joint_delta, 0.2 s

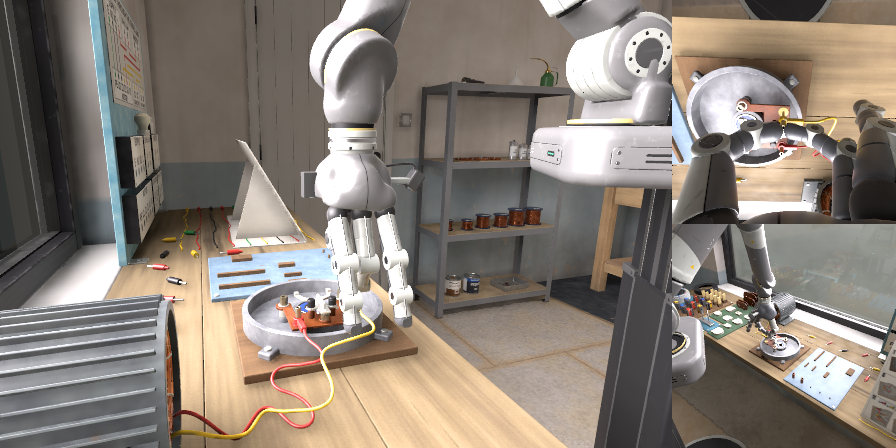R joints -16 38 24 118 -38 35 -69, 441 278 85, 0 0 -100, -50 86 0, 1, tips 0 -14 158, 30 99 175, 0 10 160, -30 97 176. Torso joints 901. Base. Camera 339 792 286, 23 -95 -22, -97 -23 0

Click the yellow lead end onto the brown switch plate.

R496505496500498495506499t500505497i500500500m500493495r500500500 B500500500
